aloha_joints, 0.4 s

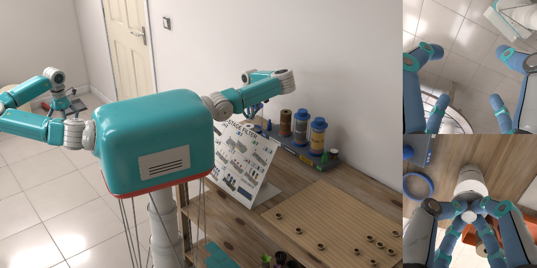R joints 3 97 -19 99 -86 73 107, 330 -585 171, 0 -1 -100, 16 99 -1, 11, tips 0 -13 122, 12 0 122, 0 11 122, -13 0 122. L joints 76 79 -53 125 -73 98 -31, 355 295 346, 0 0 -100, -9 -100 0, 80, tips 0 46 123, 47 0 123, 0 -47 123, -46 0 123. Torso joints 582. Base. Camera -1408 338 1259, 80 -30 -52, -38 -92 -5
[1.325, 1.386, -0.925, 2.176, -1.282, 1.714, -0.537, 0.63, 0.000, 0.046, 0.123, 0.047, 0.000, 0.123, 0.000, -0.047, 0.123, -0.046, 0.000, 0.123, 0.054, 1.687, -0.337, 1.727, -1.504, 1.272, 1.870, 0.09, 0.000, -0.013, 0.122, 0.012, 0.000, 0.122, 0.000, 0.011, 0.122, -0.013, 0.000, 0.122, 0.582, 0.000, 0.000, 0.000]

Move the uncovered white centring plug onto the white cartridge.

[1.325, 1.385, -0.925, 2.175, -1.282, 1.714, -0.537, 0.63, 0.000, 0.046, 0.123, 0.047, 0.000, 0.123, 0.000, -0.047, 0.123, -0.046, 0.000, 0.123, 0.063, 1.669, -0.344, 1.737, -1.521, 1.267, 1.887, 0.00, 0.000, 0.013, 0.103, -0.024, 0.000, 0.090, 0.000, -0.024, 0.090, 0.024, 0.000, 0.089, 0.582, 0.000, 0.000, 0.000]
